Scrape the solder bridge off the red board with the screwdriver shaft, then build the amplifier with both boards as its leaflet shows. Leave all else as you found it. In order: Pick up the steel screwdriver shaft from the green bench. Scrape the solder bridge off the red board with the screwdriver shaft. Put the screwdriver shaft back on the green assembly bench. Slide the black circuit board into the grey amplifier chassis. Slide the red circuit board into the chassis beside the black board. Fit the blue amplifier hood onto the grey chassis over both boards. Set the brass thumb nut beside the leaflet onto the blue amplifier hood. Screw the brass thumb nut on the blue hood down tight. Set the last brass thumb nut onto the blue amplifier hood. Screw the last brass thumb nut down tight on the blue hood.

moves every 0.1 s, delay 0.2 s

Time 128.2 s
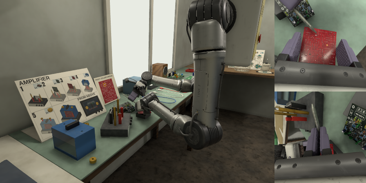C516 R487593511445556438485566573005e592573525 L506603502486553584599500517075e553579392

L500504499
R500500500
L500502500500500500500
hold
hold
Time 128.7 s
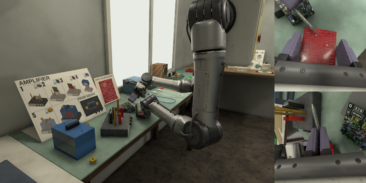C516 R487594511445556438485566573005e593573524 L506604502486553584599500516075e553579392

R499502501
R499504502
R499505502
R499506503
R499505502
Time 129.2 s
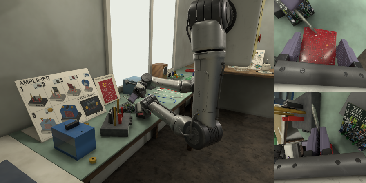C516 R487595511445556438485566573005e592573524 L506604502486553584599500516075e553579392

R499504501
R500503501
R500504500
R501504498
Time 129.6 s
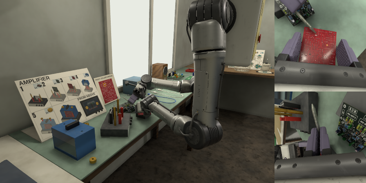C516 R486597512445556438485567573005e592572524 L506604502486553584599500516075e553579392

R501504495
R502504493
R502503493
R502503497
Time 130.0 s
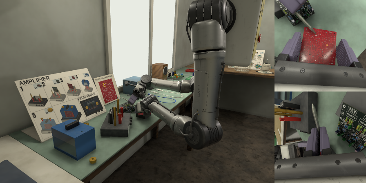C516 R486597511445556438485567573005e592573524 L506604502486553584599500516075e553579392

R501503501
R500503504
R500503506
R500503503
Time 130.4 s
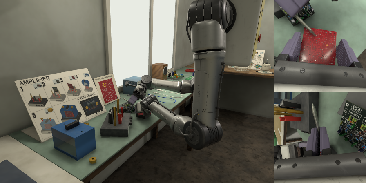C516 R486598511445555437485568572005e592573524 L506604502486553584599500516075e553579392

R501503498
R502503494
R502503493
R501503497
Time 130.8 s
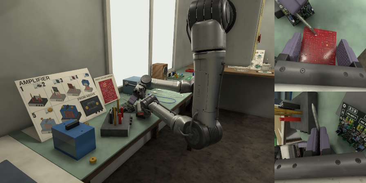C516 R486597512445556438485567573005e592573524 L506604502486553584599500516075e553579392

R500503502
R500503505
R500502506
R500503502
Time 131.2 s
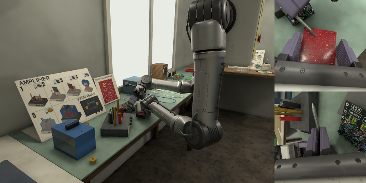C516 R486598511445555437485567572005e592573524 L506604502486553584599500516075e553579392

R501503497
R502503494
R502503494
R501503497
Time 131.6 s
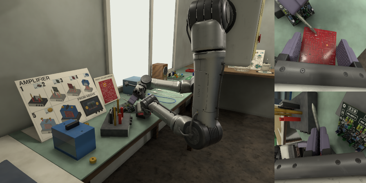C516 R486598511445556438485567573005e592573524 L506604502486553584599500516075e553579392

R500503501
R500503504
R500502505
R500502502
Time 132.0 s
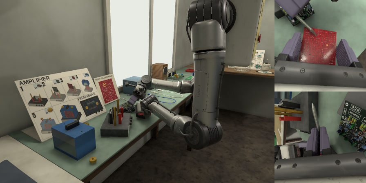C516 R486598511446556437485567572005e592573524 L506604502486553584599500516075e553579392

R501503498
R501503495
R502503494
R501503497
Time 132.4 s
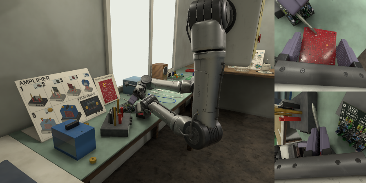C516 R486598511445556438485567573005e592573524 L506604502486553584599500516075e553579392

R500503501
R500503504
R499501506
R497497506
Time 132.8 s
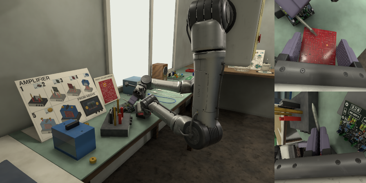C516 R486598511446556437485567572005e592573524 L506604502486553584599500516075e553579392

R495493504
R494490502
R495491501
hold
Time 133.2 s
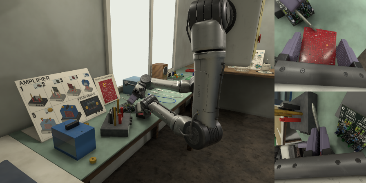C516 R485596513445556438485566573005e590572525 L506604502486553584599500516075e553579392

hold
hold
R502502500
R504504499
